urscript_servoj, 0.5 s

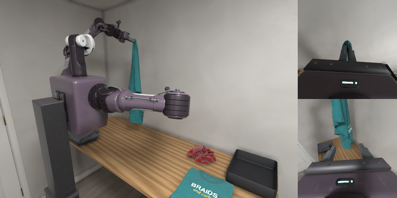R joints 107 79 -122 116 1 28 -100, 525 -141 497, 42 89 -17, 91 -42 0, 75. L joints 151 35 -95 80 -72 -5 -47, 594 161 937, 96 -8 -26, -9 -100 0, 5. Torso joints 914. Base. Camera -324 -789 779, 74 63 -24, 65 -76 0
servoj([1.8715, 1.3854, -2.1234, 2.0310, 0.0247, 0.4886, -1.7379]) # right
rq_move(82) # right
servoj([2.6435, 0.6085, -1.6575, 1.3995, -1.2577, -0.0931, -0.8189]) # left
rq_move(243) # left
set_torso([0.914])
set_base([0.000, 0.000, 0.0000])

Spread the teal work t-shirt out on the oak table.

servoj([1.8719, 1.3857, -2.1232, 2.0323, 0.0234, 0.4876, -1.7387]) # right
servoj([2.6437, 0.6107, -1.6571, 1.4022, -1.2565, -0.0944, -0.8184]) # left
rq_move(239) # left
